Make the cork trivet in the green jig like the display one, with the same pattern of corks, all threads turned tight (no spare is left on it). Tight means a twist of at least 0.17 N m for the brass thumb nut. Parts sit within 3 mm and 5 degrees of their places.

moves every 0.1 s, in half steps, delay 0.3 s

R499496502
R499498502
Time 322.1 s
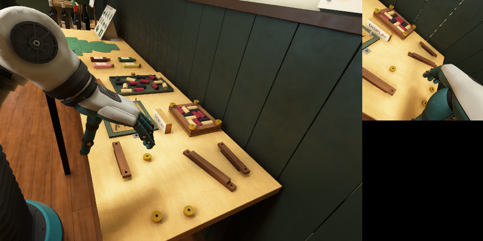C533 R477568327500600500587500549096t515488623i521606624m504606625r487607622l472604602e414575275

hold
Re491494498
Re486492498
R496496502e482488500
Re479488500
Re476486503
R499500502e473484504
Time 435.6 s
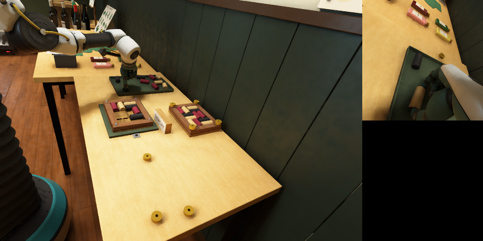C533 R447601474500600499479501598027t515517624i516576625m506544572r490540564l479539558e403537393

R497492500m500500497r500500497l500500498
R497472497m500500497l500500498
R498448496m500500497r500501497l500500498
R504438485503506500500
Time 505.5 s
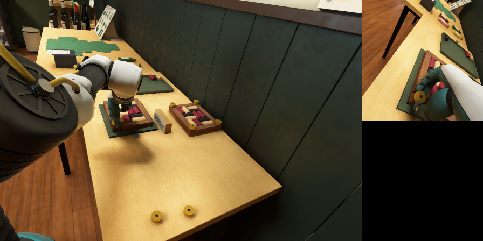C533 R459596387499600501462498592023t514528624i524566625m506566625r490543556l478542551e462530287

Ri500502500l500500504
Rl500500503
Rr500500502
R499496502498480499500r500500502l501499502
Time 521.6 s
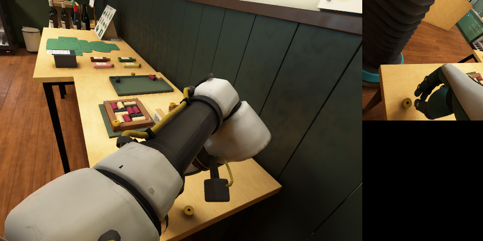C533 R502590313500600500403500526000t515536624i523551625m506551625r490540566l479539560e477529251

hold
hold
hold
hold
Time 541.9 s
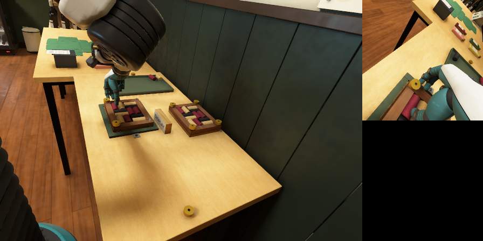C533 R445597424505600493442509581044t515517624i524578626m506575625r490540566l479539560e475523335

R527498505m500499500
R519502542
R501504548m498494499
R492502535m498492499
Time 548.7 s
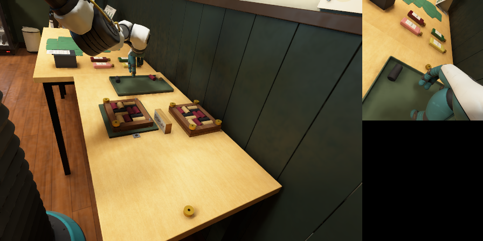C533 R452590493500600500468500595050t515515624i523579625m506580625r490540566l479539560e445529396

B542495499
B538495500
B531496500
B525497500
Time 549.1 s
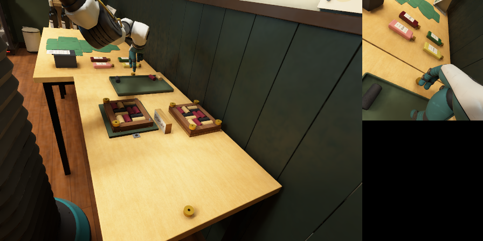C533 R448590513500600500468501595050t515515624i523579625m506580625r490540566l479539560e442529415

B516498500
B509499500
hold
hold
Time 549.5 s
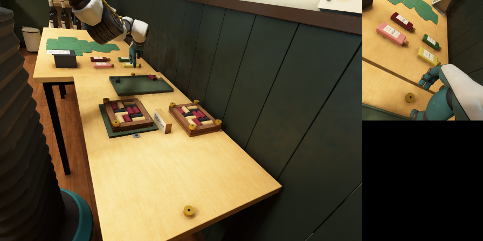C533 R446590526500600500468501595050t515515624i523579625m506580625r490540566l479539560e440529425

hold
hold
hold
hold
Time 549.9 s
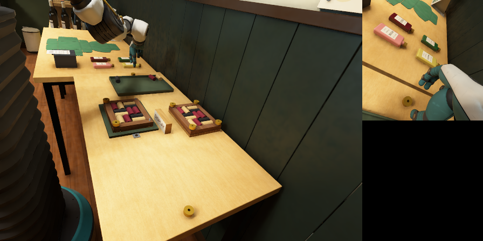C533 R446589526500600500468500595050t515515624i523579625m506580625r490540566l479539560e440529426

hold
hold
hold
R497534497
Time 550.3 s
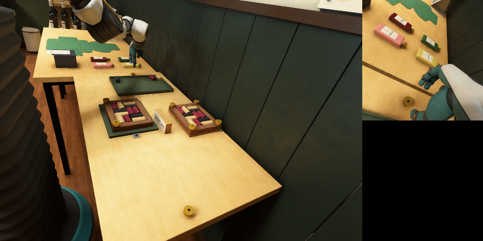C533 R446590527500600500468500595050t515515624i523579625m506580625r490540566l479539560e440529426

R497570500
R496570499
R497538500
R498520499
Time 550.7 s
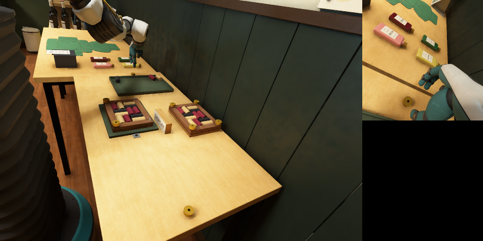C533 R446592527501600500468500595050t515515624i523579625m506580625r490540566l479539560e439529427

R498516496
R498510496
hold
hold
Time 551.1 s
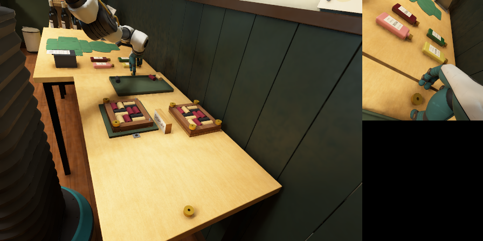C533 R446603527500600500468501595050t515515624i523579625m506580625r490540566l479539560e433529433

hold
hold
hold
R498494496
hold
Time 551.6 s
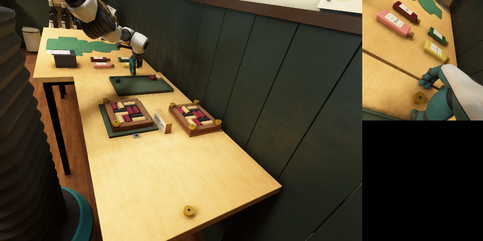C533 R446605527500600500468500595050t515515624i523579625m506580625r490540566l479539560e432528433

R498494496
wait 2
Rt500506500i500495500m500495500
hold
Ri500495500m500495500
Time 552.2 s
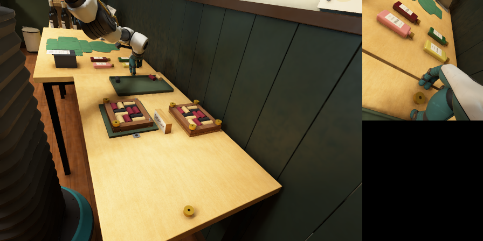C533 R445604527500600500468500595050t515515624i523579625m506580625r490540566l479539560e432529433

Rt500504500i500495500m500495500
Rt500504500i500496500m500495500
Rt500504500i500496500m500495500
Rt500504500i500496500m500495500
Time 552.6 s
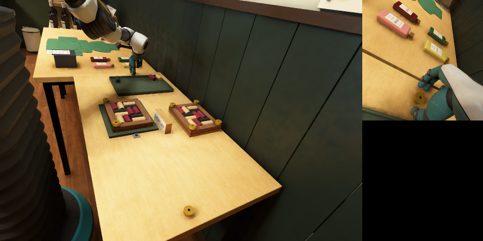C533 R445604527500600500468500595038t515520624i523573625m506573625r490540566l479539560e432529433

Rt500504500i500496500m500495500
Rt500504500i500496500m500495500
Rt500505500i500496500m500495500
Rt500505500i500496500m500495500
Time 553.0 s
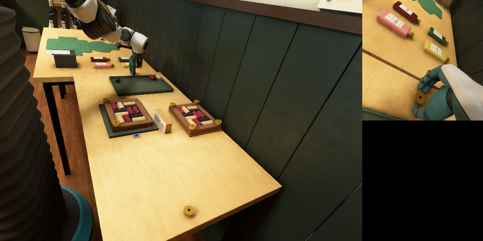C533 R445604527500600500468500595028t515525624i523568625m506567625r490540566l479539560e432529433

Rt500505500i500496500m500495500
Rt500499500i500496500m500500499
Rt500503499i500499500m500498499
R498496496t500508498i500499500m500497499r500500499l500500499
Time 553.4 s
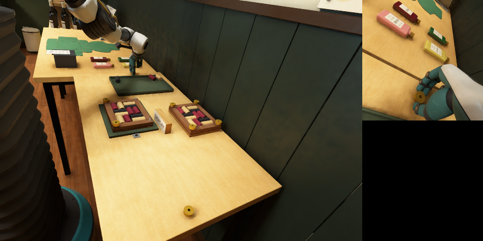C533 R445604527500600500468500595020t515529625i523564625m506563626r490540566l479539560e432529433

Rt501513497i499497499m500495499r500500497l500500497
Rt501510498l501500497
Rm500494498r500500497
Rr500500497l501501498
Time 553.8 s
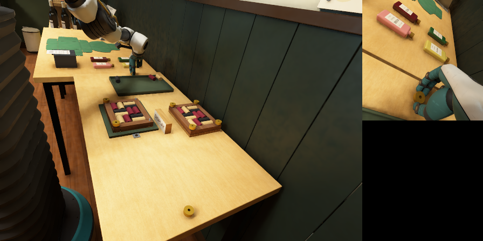C533 R445604527500600500468500595018t515530625i524563626m506562626r490540565l479539558e432529432

Rl500500498
Rm500495498r500500497l500500498
Rr500500497l500500498
hold
hold
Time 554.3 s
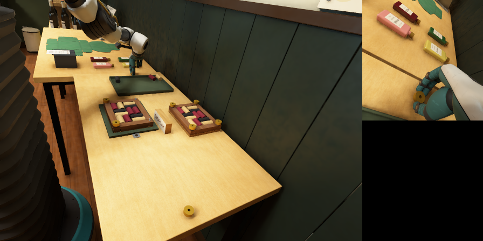C533 R445604527500600500468500595018t515530625i523563626m506562626r491540561l479539555e432529432

Rr499501499l500501498
hold
Rt500510497i500496499r500501499
Rr500501499l500501499
R498492496
R500474497m499494498r500501499
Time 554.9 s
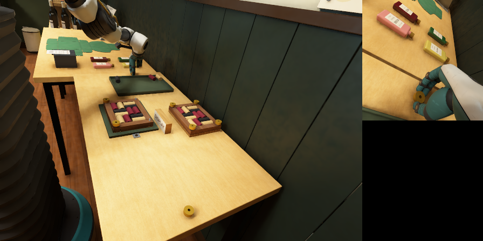C533 R445604527500600500468500595018t515530625i523563626m507562626r490540558l479541552e432529432

R498450496t500511497i499495498r500501499
R495428491502502501500
R488424480500508500500r499501499
R477442459500516500500t501511497r499501499
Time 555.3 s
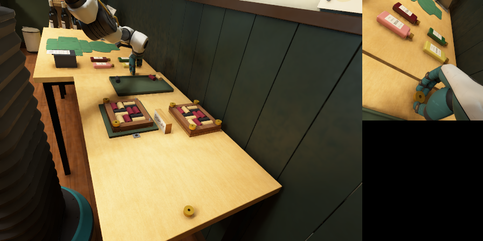C533 R445600527500600500468500595018t515530624i524563625m506562626r490542557l478541551e434529430

R465470442500522500500t501512497m500493497
R457490427500528500500
R454494427500530500500
R467496449500522500500
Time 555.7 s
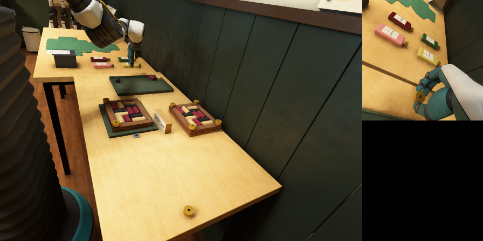C533 R442590520501600500477500597017t515530624i524563625m506562626r490543556l478542551e443533417

hold
R497498497
R499498502499500502500
hold
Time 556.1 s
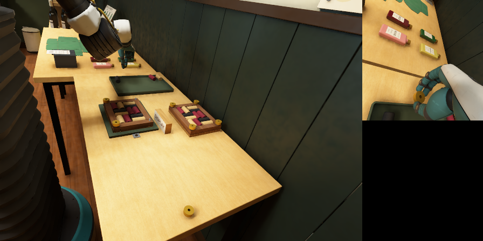C533 R436589510501600500491500600017t515530624i524563625m506562626r490543556l478542551e444537406

hold
B500501498
B500502490
B499505480
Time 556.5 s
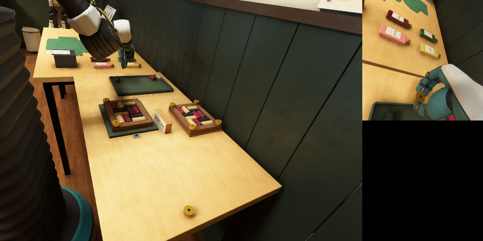C533 R436590510500600500491500600017t515530624i524563625m506562626r490543556l478542551e444537406

B499508469
B499511459
B499513449
B499515441
